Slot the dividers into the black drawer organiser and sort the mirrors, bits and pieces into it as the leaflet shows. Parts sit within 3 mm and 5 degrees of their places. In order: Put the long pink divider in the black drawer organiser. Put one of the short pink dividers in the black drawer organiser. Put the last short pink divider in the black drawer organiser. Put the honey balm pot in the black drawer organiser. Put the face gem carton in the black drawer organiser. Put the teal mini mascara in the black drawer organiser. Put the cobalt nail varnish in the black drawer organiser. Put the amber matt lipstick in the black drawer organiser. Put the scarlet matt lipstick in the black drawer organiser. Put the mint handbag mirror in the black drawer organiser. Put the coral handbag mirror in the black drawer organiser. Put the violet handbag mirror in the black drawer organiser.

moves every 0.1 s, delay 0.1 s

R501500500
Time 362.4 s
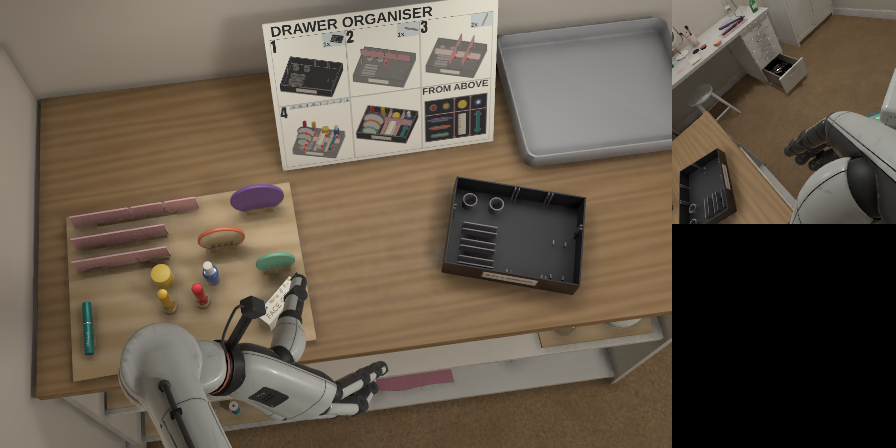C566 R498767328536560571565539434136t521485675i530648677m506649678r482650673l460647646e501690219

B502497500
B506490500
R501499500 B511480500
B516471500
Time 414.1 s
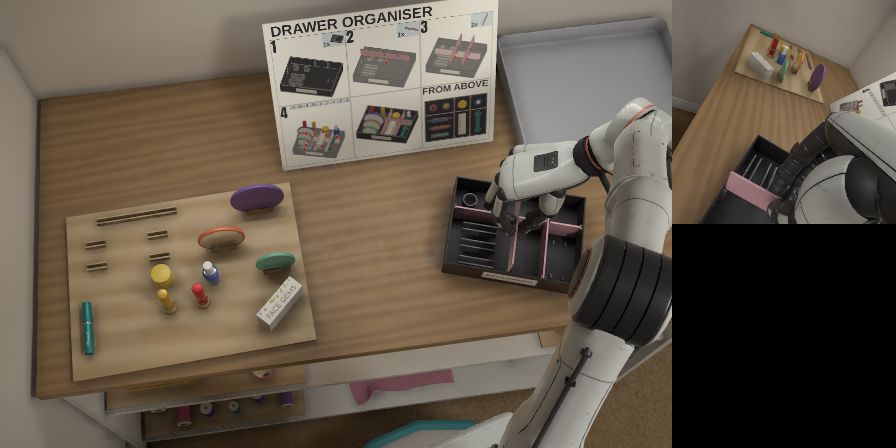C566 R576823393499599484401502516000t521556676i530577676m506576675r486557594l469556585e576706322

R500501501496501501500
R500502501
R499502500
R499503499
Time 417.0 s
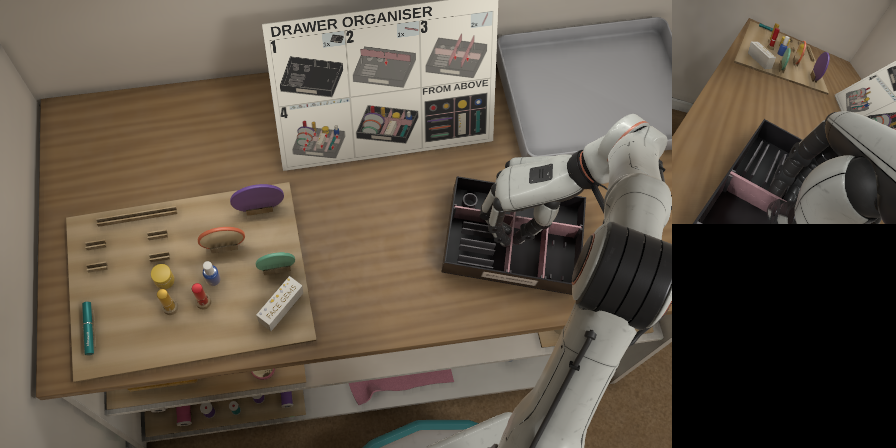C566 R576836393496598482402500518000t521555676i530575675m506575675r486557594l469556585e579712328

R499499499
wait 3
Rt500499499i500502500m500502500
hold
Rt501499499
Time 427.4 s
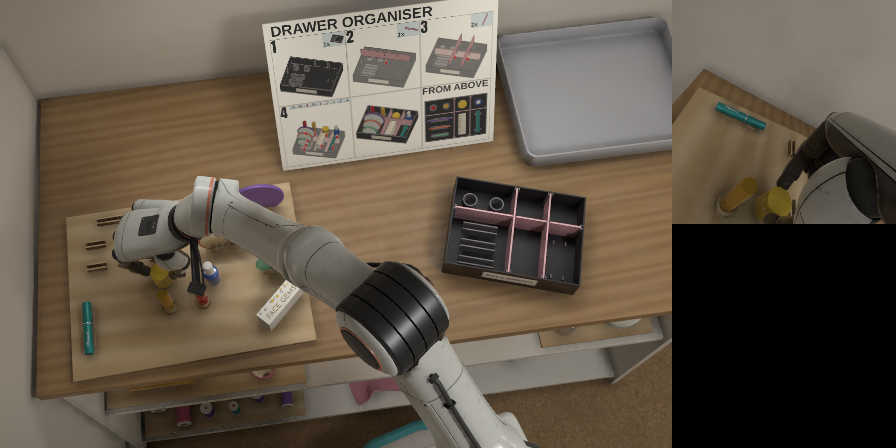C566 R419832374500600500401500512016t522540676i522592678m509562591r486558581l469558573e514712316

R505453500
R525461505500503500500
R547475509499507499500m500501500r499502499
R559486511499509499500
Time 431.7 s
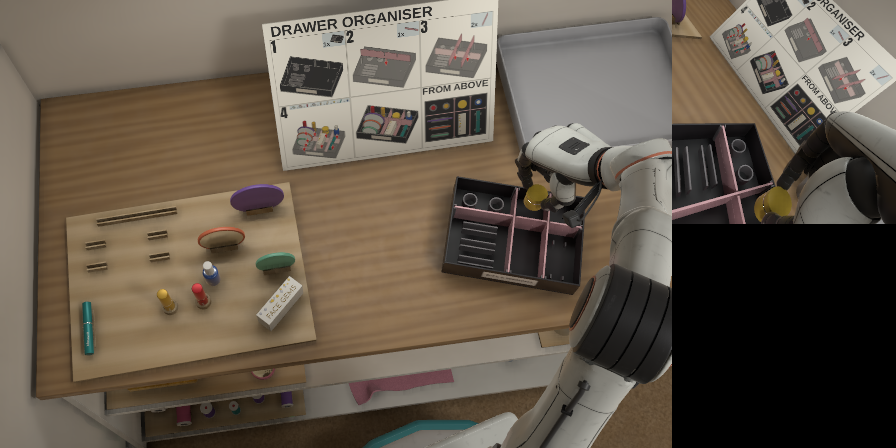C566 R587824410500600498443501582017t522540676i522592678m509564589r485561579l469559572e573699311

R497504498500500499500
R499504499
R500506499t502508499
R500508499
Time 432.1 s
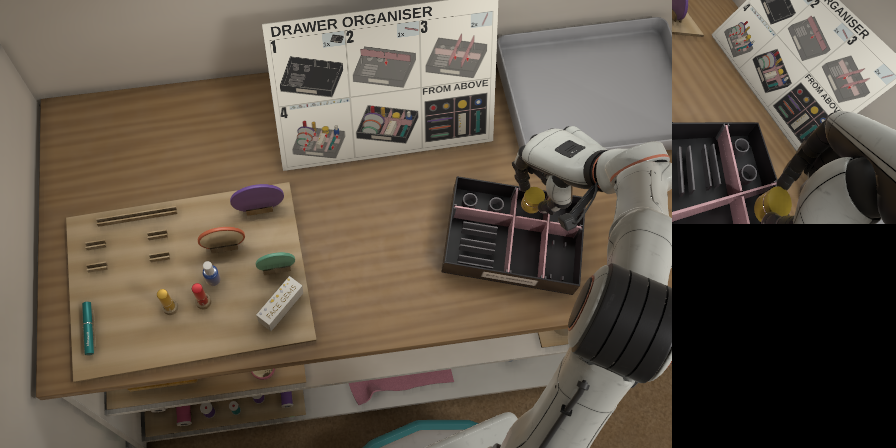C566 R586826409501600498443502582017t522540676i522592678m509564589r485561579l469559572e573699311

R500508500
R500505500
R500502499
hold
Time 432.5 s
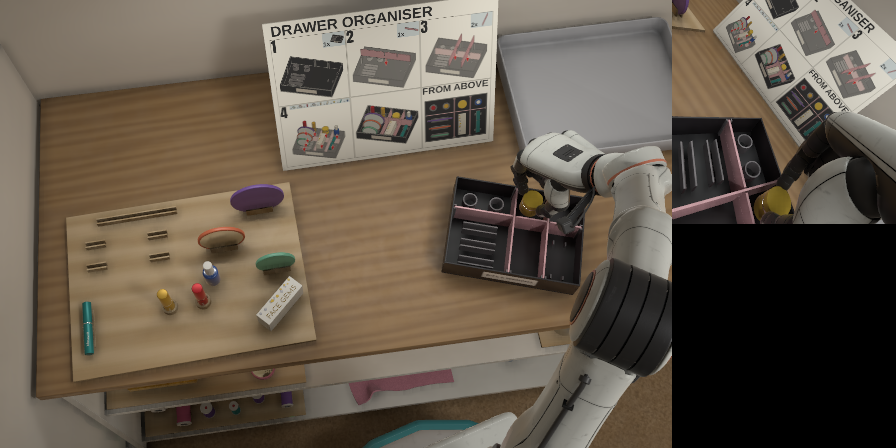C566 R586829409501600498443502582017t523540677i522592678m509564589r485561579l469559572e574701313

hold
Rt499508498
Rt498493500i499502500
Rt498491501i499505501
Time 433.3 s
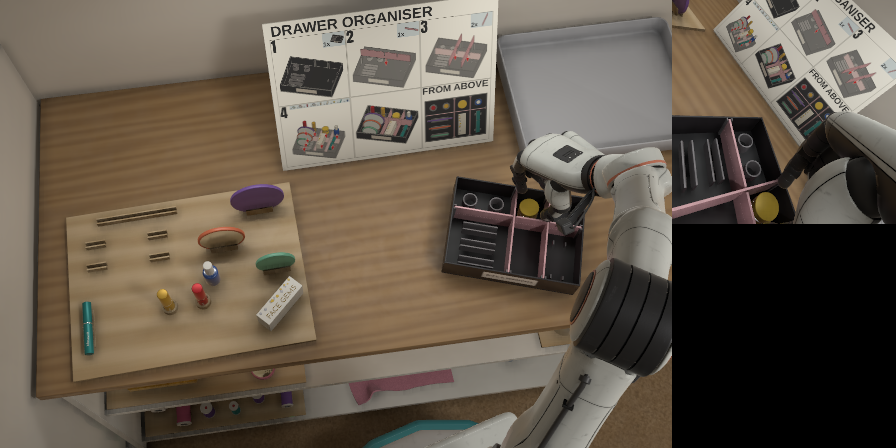C566 R586830409501600498443502582034t520527677i521599679m509564589r485561579l469559572e574701313

Rt498491500i501503500
Rt498491499i501504500
Rt498491499i501504500
Rt498491499i501504500
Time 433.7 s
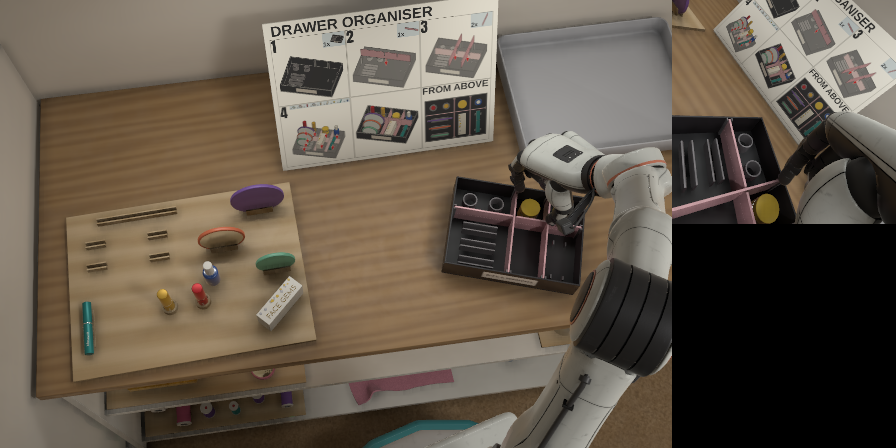C566 R586830409501600498443502582045t518517677i523603679m509564589r485561579l469559572e574701313

Rt499495500i501505501
Rt499497500i501505501
Rt500498500i502504500
R498499499t505506500i498493498m500498517r501496515l501496513
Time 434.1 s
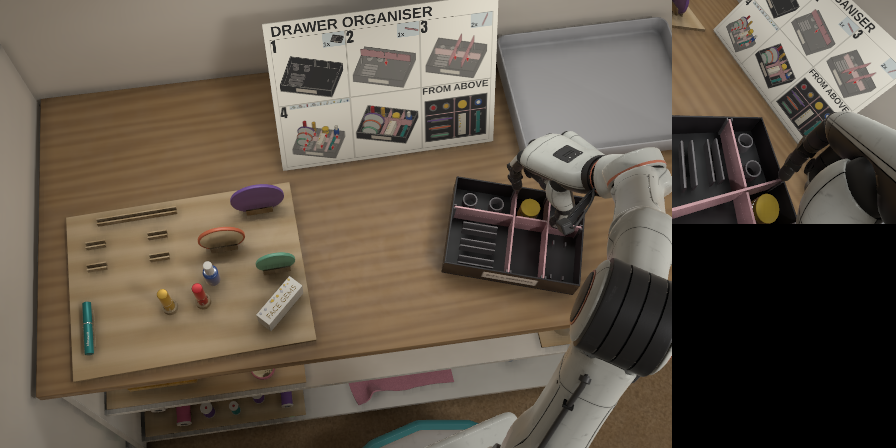C566 R586830409501600498443502582055t516510676i524609680m509564589r485561579l469559572e574701313

R491495496499500499500t505512500
R481490491498500497500t504514500i497494499r500498511
R468489486499498495500t501513500i499496500
R457490481500497495500t501511500i500496500
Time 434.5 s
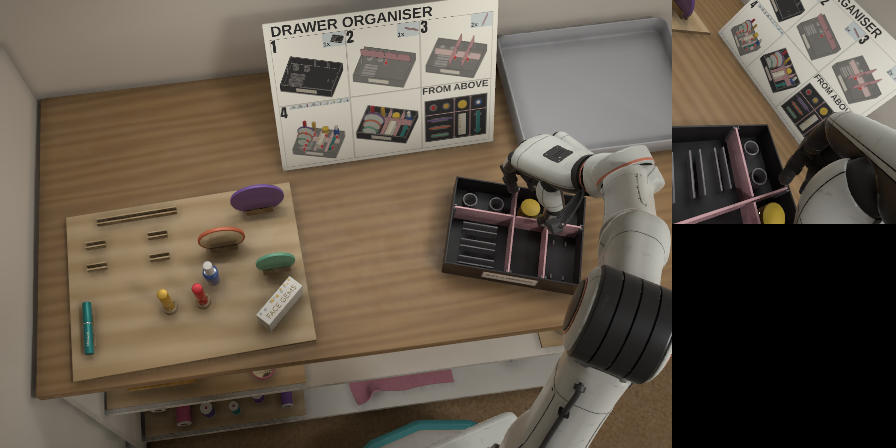C566 R580827407504600497443505582039t521522676i521602678m509562606r486557594l470555585e571699310

R450492477500497495500t500510500i500496500
R446493475500497495500t500501500m500500499
R444495474501496496500t500503499i500493499m500500497r500500497l501501497
R444496474502496497500t500503500i500499500m499500500r500500501l501500500
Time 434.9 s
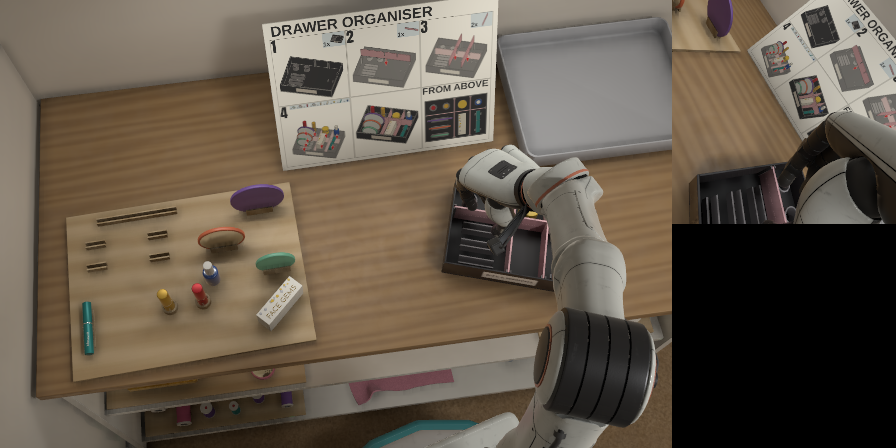C566 R559824397513599498440509580028t521531676i522598678m509562605r486557594l470555585e561693298

R444496474502496497500t500502500i500499500m500500501r500500501
R444496474502496497500t500505500i500496500m500500499r500500499l500500499
R445497474502496498500t500502500i500501500m500500501r500500501l500500501
R447498474502496499500t500503500i500499500m499500500r500500499l500501500
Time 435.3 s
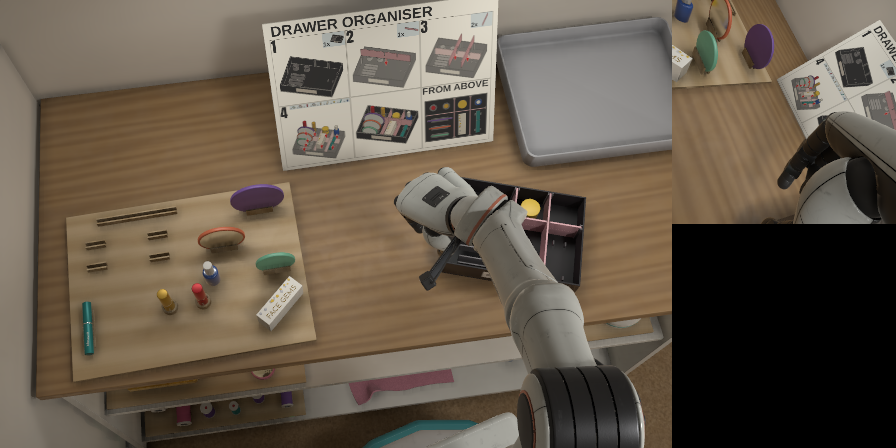C566 R535823385519598502436510576021t522535676i522594678m509562604r486557593l470556583e555690284

R453498477502496499500t500499500i500504500m500500502r500500501l500500501
R458498480501496499500i499502500
R463498483501497500500
R465499484502498500500
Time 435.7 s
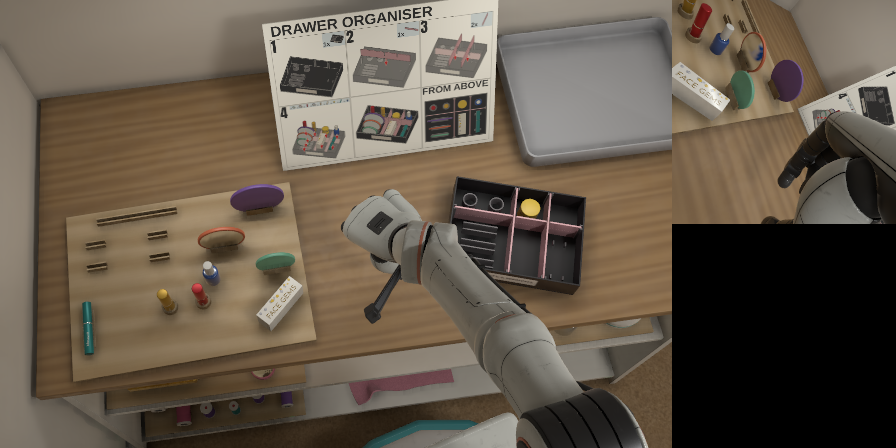C566 R516822376522597507432510573023t522535676i522597678m509562606r486557593l469556584e555690277

R467499484502498500500
R467499484501497500500
R467500483501497500500
R465501483502498500500
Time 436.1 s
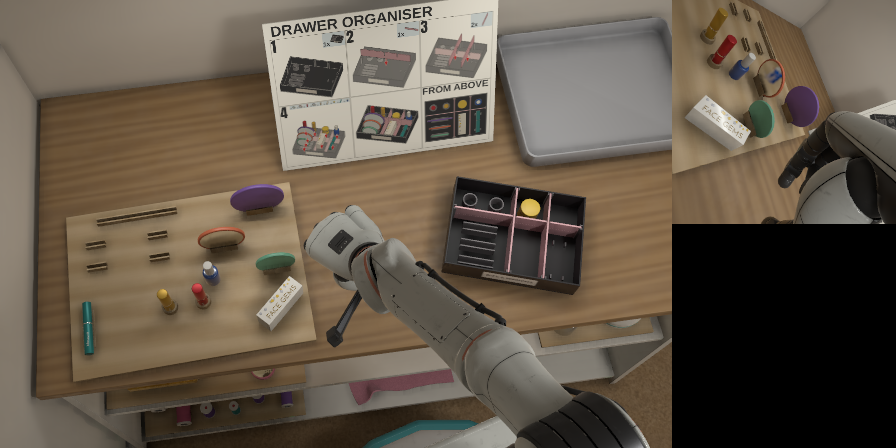C566 R502822370524597511430509570023t521535676i521597678m509562606r486557593l469556584e555690275

R465502483502498500500
R463502482502497500500
R457502478503496501500
R453503476504495501500
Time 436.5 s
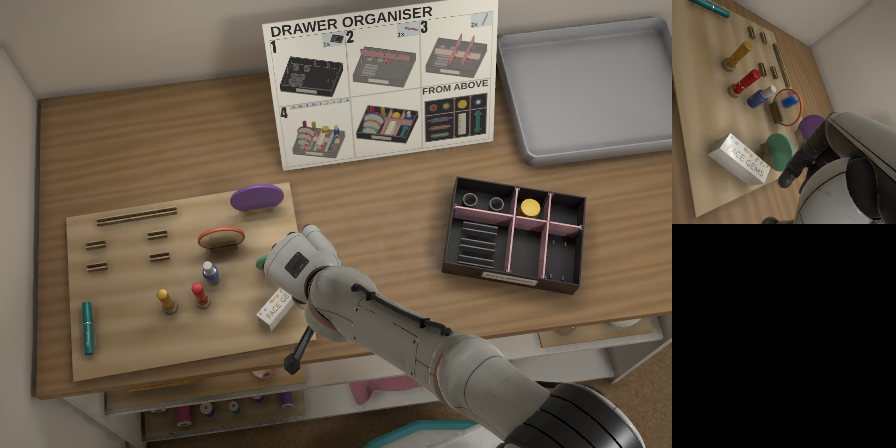C566 R483823361524596517426507567023t521535676i521597678m509562606r486557593l469556584e552690278

R455503478504495501500
R463504482503496502500
R474505486502497503500
R485505491502497503500
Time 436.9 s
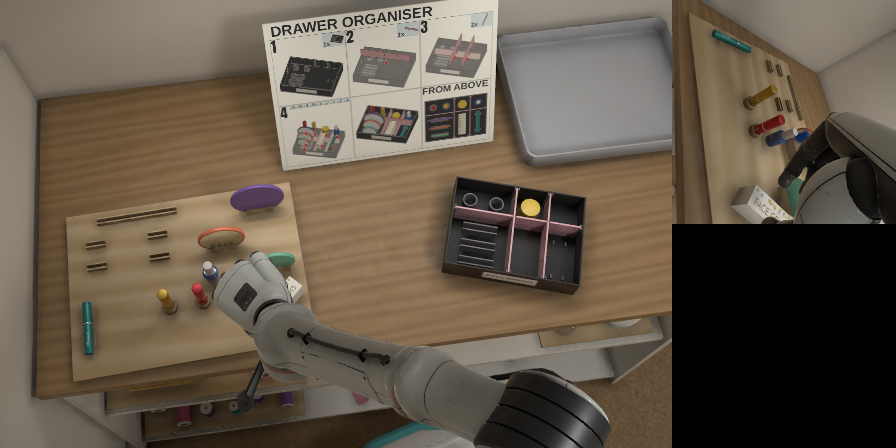C566 R467824353523595524422503563023t521535676i521597678m509562606r486557593l469556584e546690280

R494502496
hold
hold
hold
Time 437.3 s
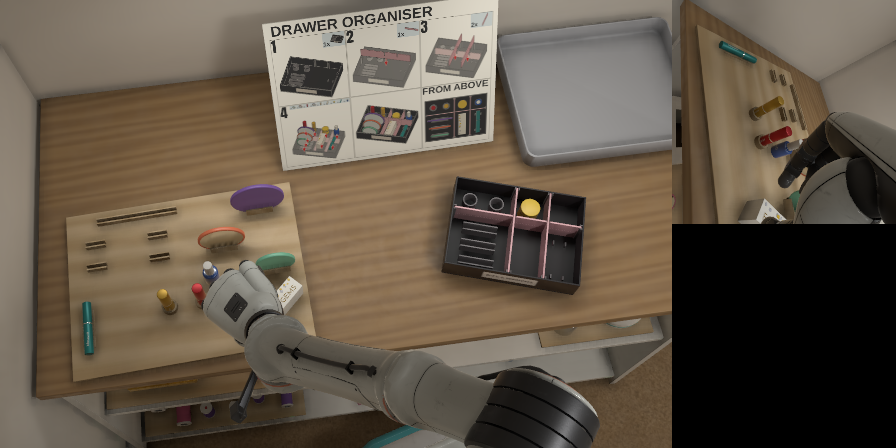C566 R464825351520595525421500562023t521535676i521597678m509562606r486557593l469556584e544691281

hold
hold
R503500501
hold
hold
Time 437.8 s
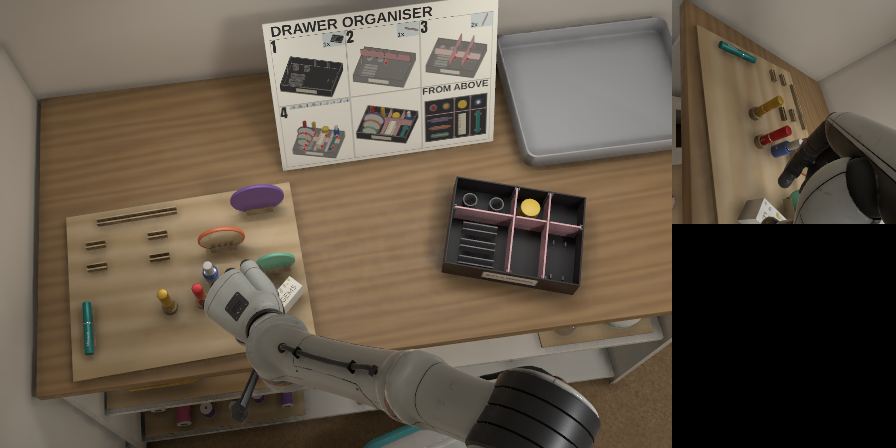C566 R464825352520595525421500562023t521535676i521597678m509562606r486557593l469556584e544691281

R501500501
R504508503
R506517504
R505521503
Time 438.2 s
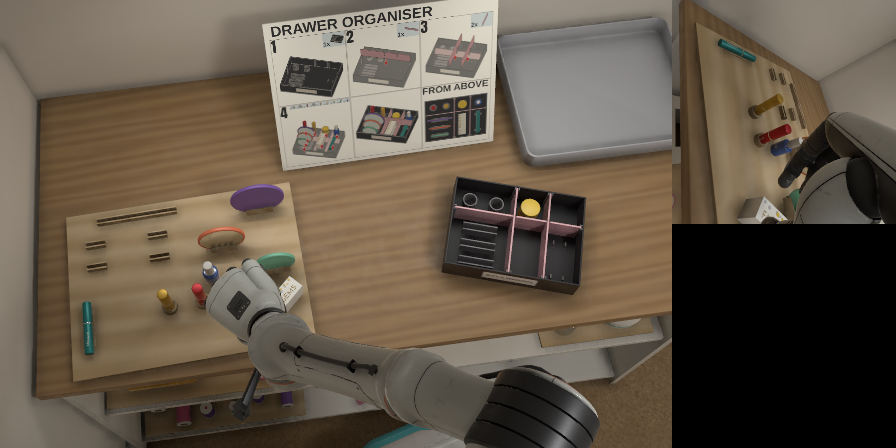C566 R465827352520595525421500561023t521535676i521597678m509562606r486557593l469556584e544691282

R502518501
R501510500
R501503499
hold
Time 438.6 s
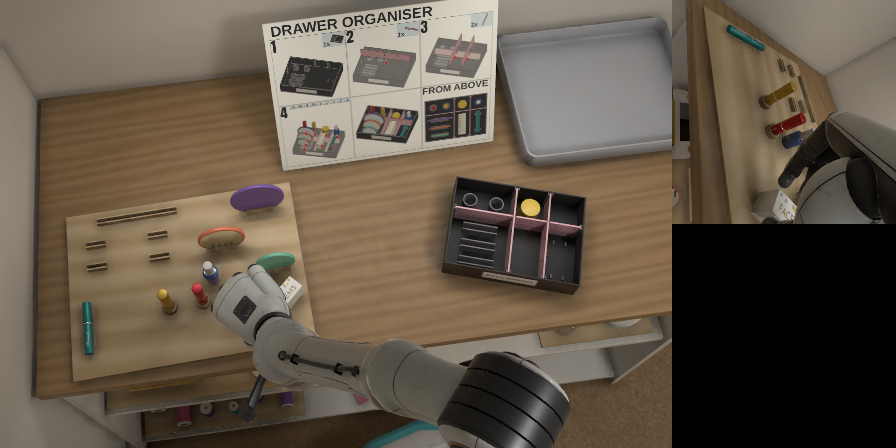C566 R466835353520595525421501562023t521535676i521597678m509562606r486557594l469556584e538692286

R501499500
Rt500502500i500498500
Rt500507500i500496500
Rt500509500
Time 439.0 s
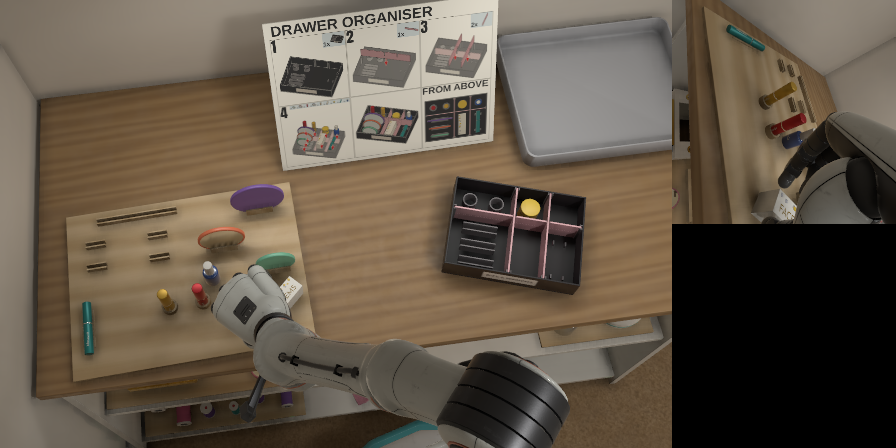C566 R466835353520595525421500562020t522537676i522596678m509562606r486557593l469556584e538692286

Rt500503500i500496500
Rt500502500i500496500
Rt500502500i500496500
Ri500496500
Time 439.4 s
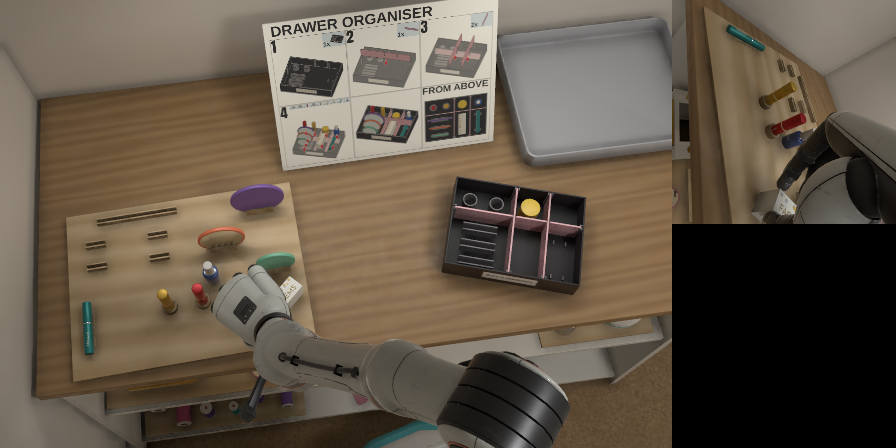C566 R466835353520595525421500562014t522542676i522592678m509562606r486557593l469556584e538692286

Rt500501500i500498499m500500499
Rt500504499i500494498m500500497r500500497l501500498
Rt500508498i501491498m500499495r500500496l501501496
Ri501492498m500500495r500500496
Rt500510498i501492498m500500495r500500496l501501496
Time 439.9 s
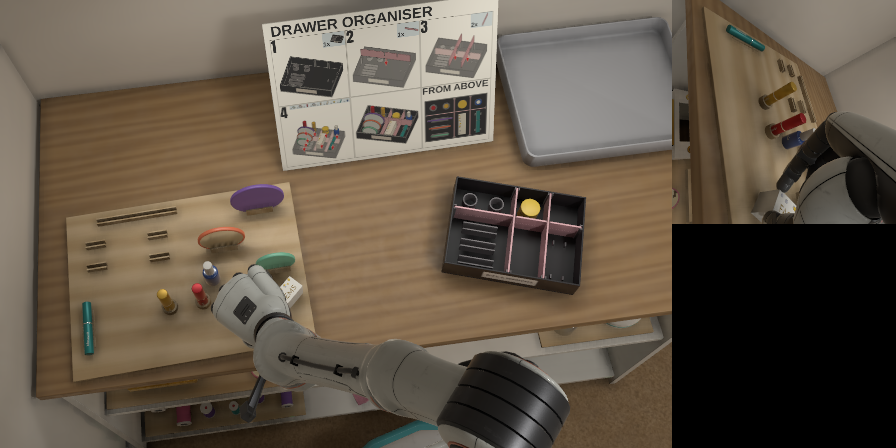C566 R466834353520595525421500562012t522543676i522589678m509562603r486557591l470556582e538692285

Rt501510498i501491498m500500495r500500496l501501497
Ri501492498m500500496r500501496l501501497
Rm500500496r500501496l500501497
R501497500i501491498m500500496r500501496l500501497
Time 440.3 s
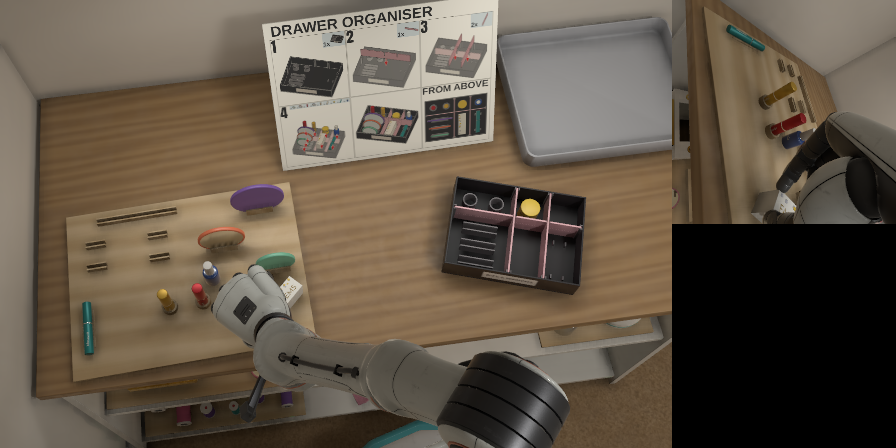C566 R466835353520595525421500562011t521543676i522589678m510562596r486557586l470557578e538692285

R503489501500501499500m500500496r500501496l500501497
R507480502498502497500m500501496l500501497
R516478504496501496500r499501497
R524480506496499497500t500508498m499502498r499502498l500501498
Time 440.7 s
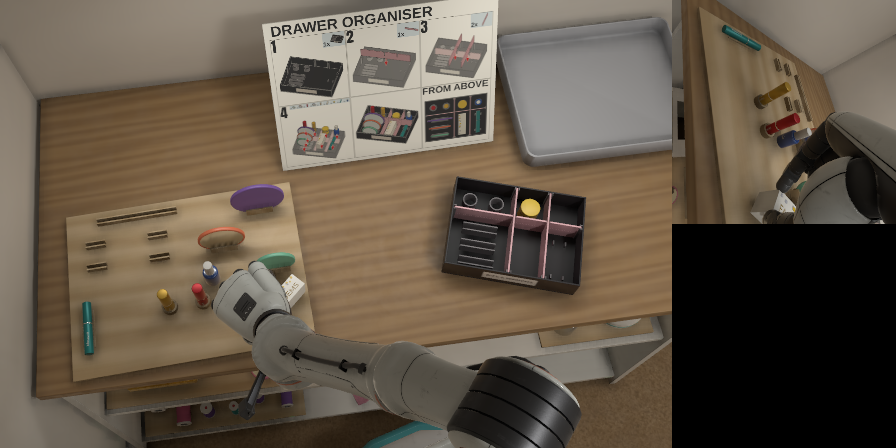C566 R467830354522594524422502563011t522543676i522590678m510562591r486558582l470559574e542691283

R529482507496499497500
R529485507496498497500i501492498m500501499r500502499
R530489507497498498500t501508498
R532491507497498498500
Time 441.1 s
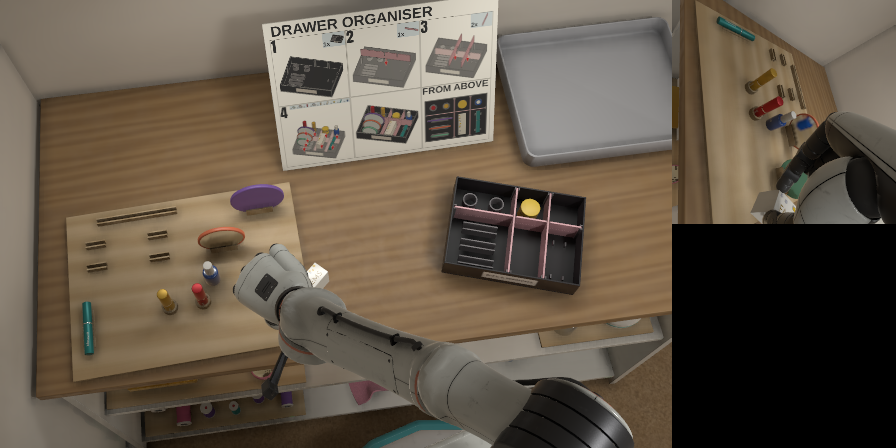C566 R479822356526595519421509561012t521543676i522589678m509564589r486560580l469560572e552690278

R532490507497498498500
R532491507497497499500
R532493506497497499500
R532493507497497499500
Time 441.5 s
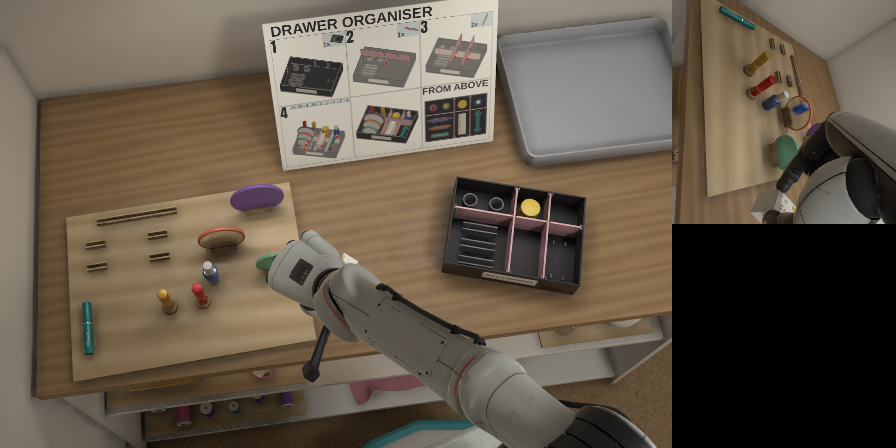C566 R492819359526595516419513557012t522543676i522589678m510564589r486561579l469560572e559690271

R533493508498497499500
R535494508498497499500
R536494507497496499500
R537495508497496499500
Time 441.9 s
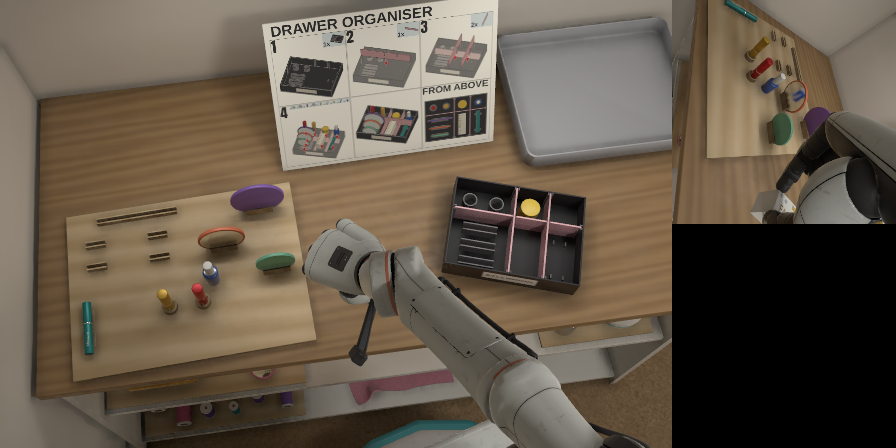C566 R508816362525596513416514552012t522543676i522590678m510564589r486561579l469560572e561691263

R542495509498495499500
R546495510497495499500
R549495510497495500500
R555496512497494500500
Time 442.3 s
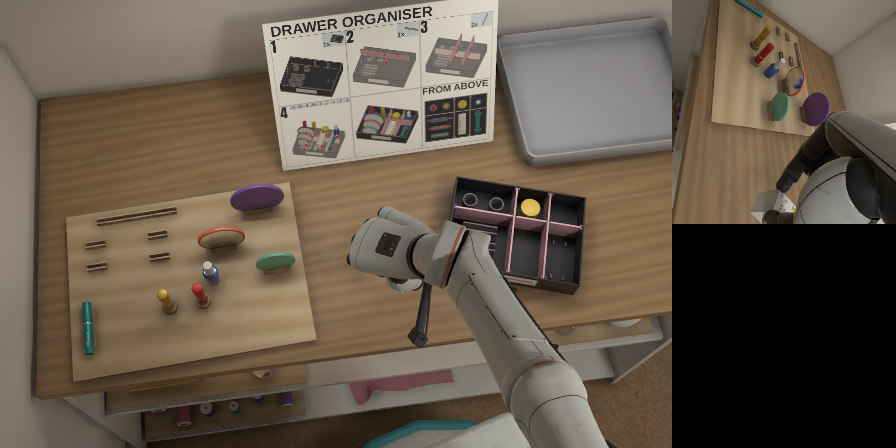C566 R526813366522597512412515545012t522543676i522590678m510564589r486561579l469560572e557691262

R559496512496493501500
R561497512495492501500
R562498512496492502500
R563499512496492502500
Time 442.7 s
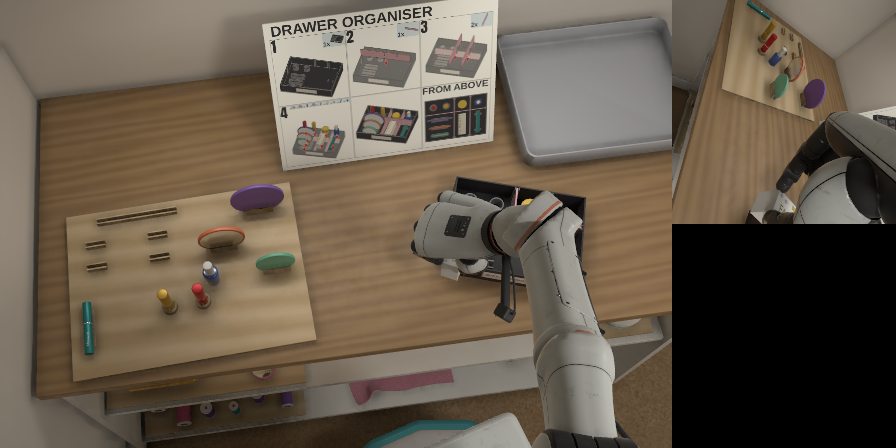C566 R547811371517598511407512536012t522543676i522590678m510564589r486561579l469560572e555690270

R562501512495492504500
R562504512495492506500
R553513510496493507500
R532526505498495505500
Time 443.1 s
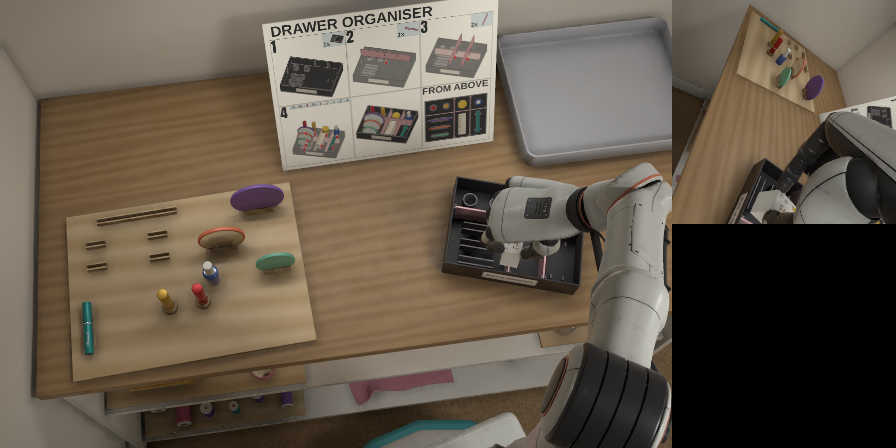C566 R573811377506599509403504523012t522543676i522590678m510564589r486561579l469560572e563692290

R512533501498498502500
R502529499
R500519499
R499508499
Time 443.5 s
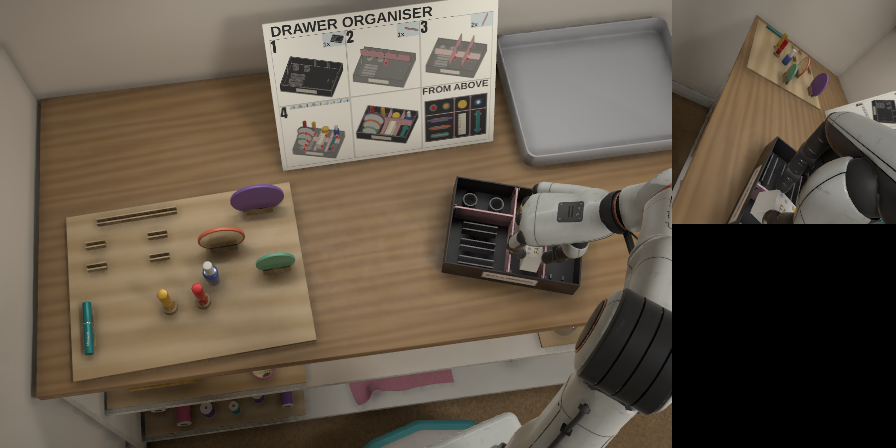C566 R582822379499600506402498519012t522543676i522589678m510564589r486561579l469560572e573696303

hold
hold
hold
hold
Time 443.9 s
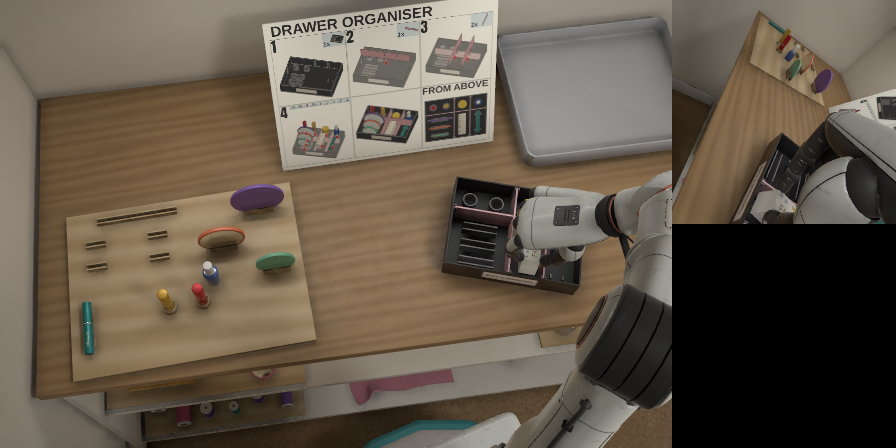C566 R582825379500600506402499519012t522543676i522589678m510564589r486561579l469560572e574697304

R499499499
R498499498
hold
hold
hold
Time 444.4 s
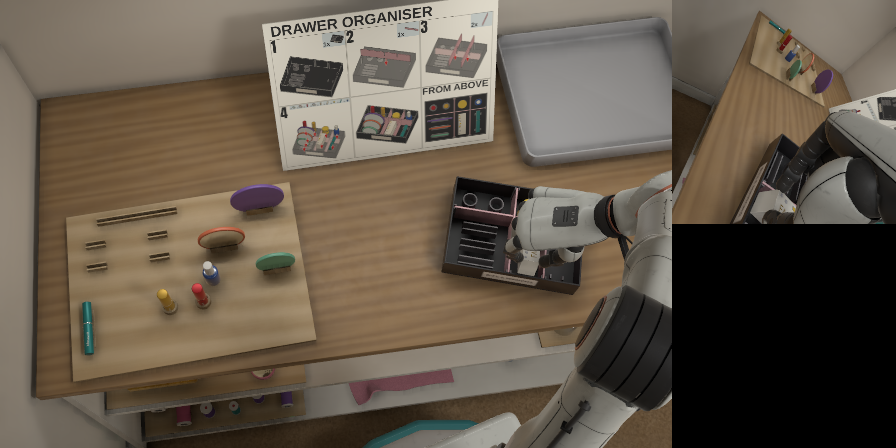C566 R581825378500600506402499519012t522543676i522589678m510564589r486561579l469560572e573697303

R499502501501498499500
R498504503502497498500
R499505502
R500505501
R500507501
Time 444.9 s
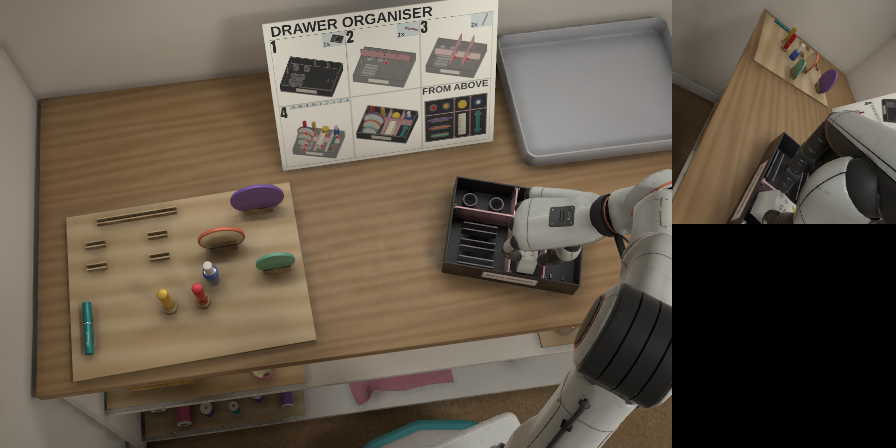C566 R581826379502600508401500516012t522543676i522589678m510564589r486561579l469560572e573697305

R500509502
R500507502
R500504501
R500502501
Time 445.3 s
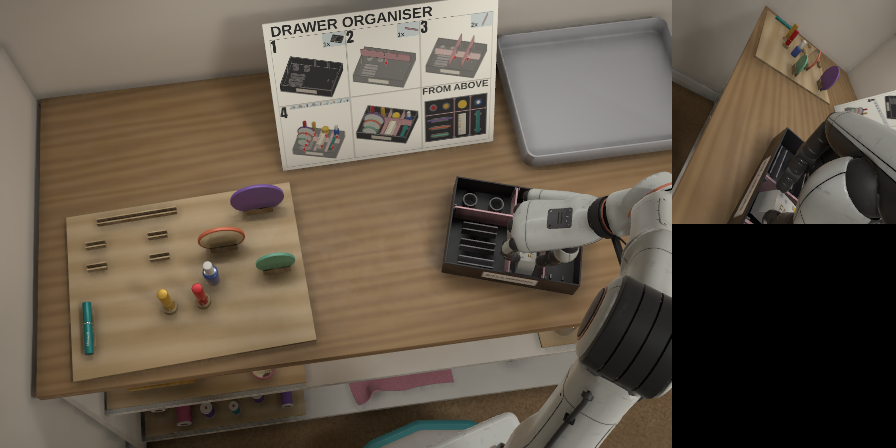C566 R581830380502600508401500517012t522543676i522589678m510564589r486561579l469560572e575698307

R500501501
R500500501
hold
R501500501t499508498
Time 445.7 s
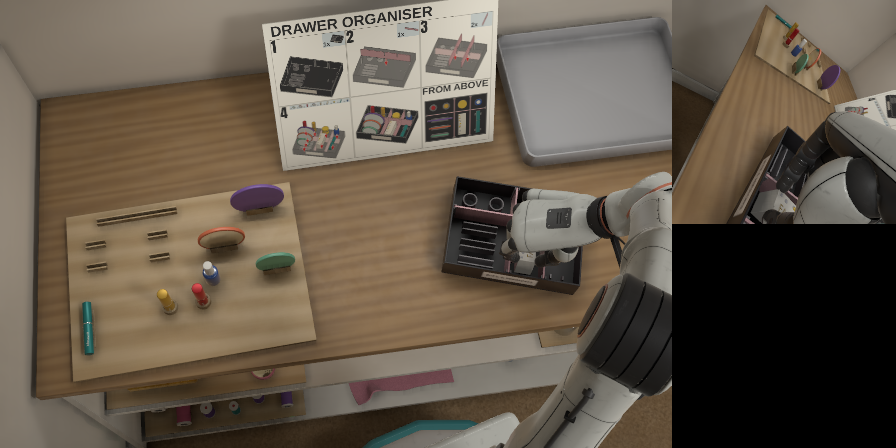C566 R581830381502600508401500517012t522543676i522589678m510564589r486561579l469560572e575698308

hold
R500499500
hold
R500500500
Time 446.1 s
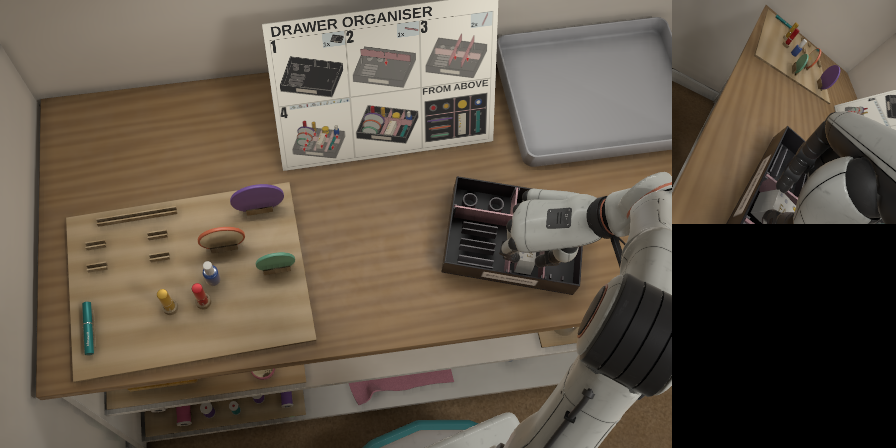C566 R581830381502600508401500517012t522543676i522590678m510564589r486561579l469560572e575698307

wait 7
Rt499506498i501494498
Rt499502500i500498500
Rt500499500i500501500
Rt500499500i500501500r501500500l499500500
Rt500498500i500502500
Rt500498500i500502500
Rt500497500i500503500r499500500l501500500
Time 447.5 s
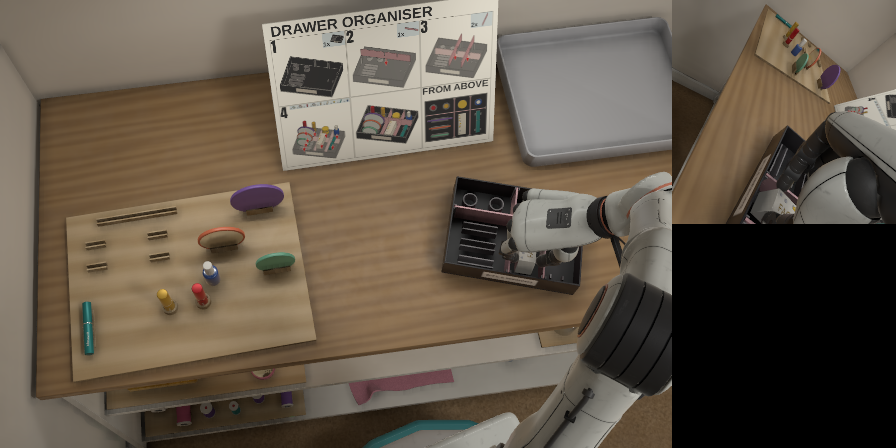C566 R581830381502600508401500517016t522541677i522591678m510564589r487561579l468560572e575698308

Ri499504500
R499499499t500499500
Ri499504500
R499500499
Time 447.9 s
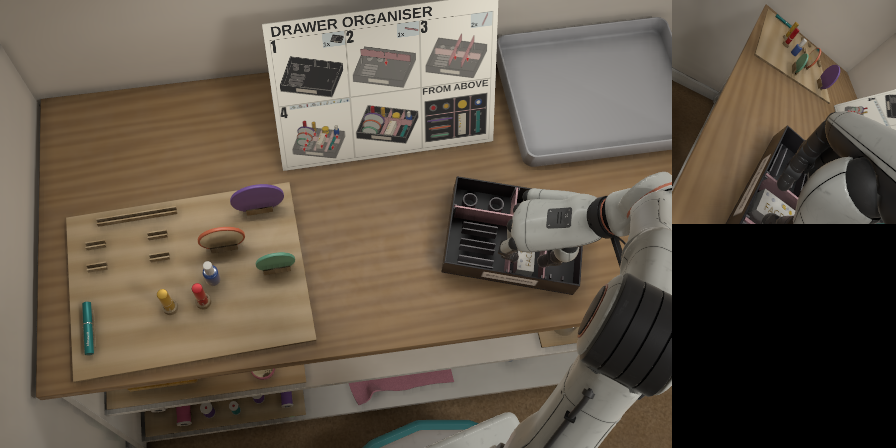C566 R581830381502600508401500517019t522539677i521594678m510564589r486561579l468560572e575698307

Ri500502500
Ri501500500m500499505r500498503l501498503
Ri500499500
Rm500499504r500499502
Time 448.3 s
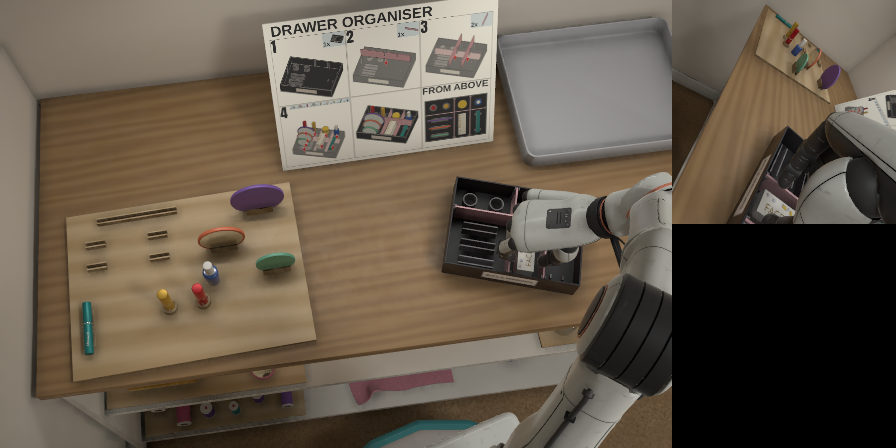C566 R581830381502600508401500517020t522539677i521596678m510563592r486559581l469558574e575698307

R499498499t500503500i500497500m499499513r500498512l501497510
R495492499i500495500m499499512
R487488498t500502500i501498500
R473490495500499499500t500505499i501494499m500500499r500501499l501501500
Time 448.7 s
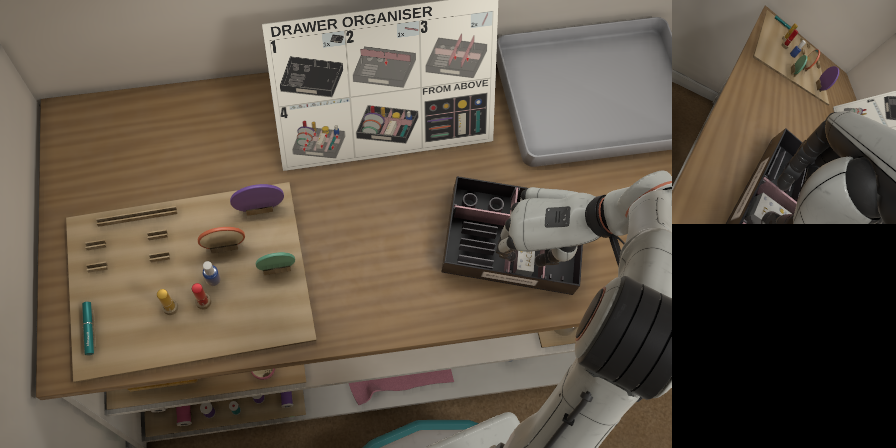C566 R579828380502600508401500517015t522541677i522593678m509562605r486557593l470555584e573697305

R459494493499498500500t499500500i500499500m500500501r500500501l500501501
R449495491499497500500t500503499i500496499m500500499r500500499l500501499
R444496489500497500500t500498500i499501500m500500502r500500502l500500501
R441497488500497501500t500502500i500498500m500501500r499500500
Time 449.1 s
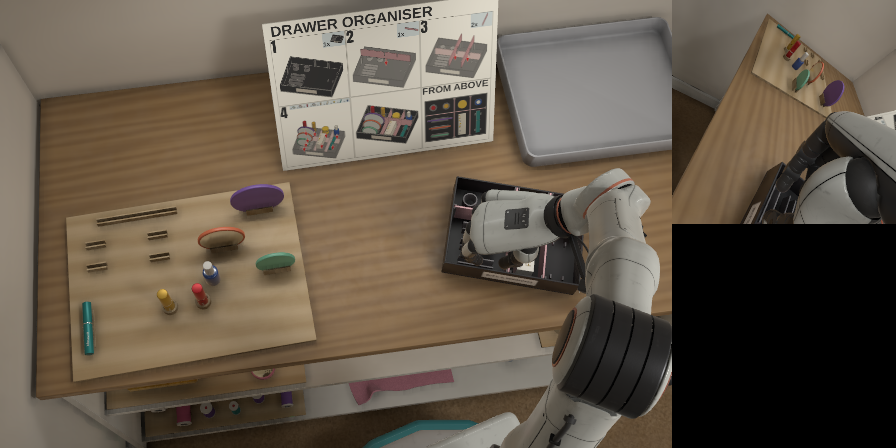C566 R561826377503600507401502513011t522544676i522590677m509562604r486557593l469556584e566694301

R441498488500497502500t500505499i500495499m500500496r500501497l501500497
R440498489500497502500r500500496
R441498489500497502500t499497501i499502501m500500502r500500501l500500501
R441498489500497502500m500500503
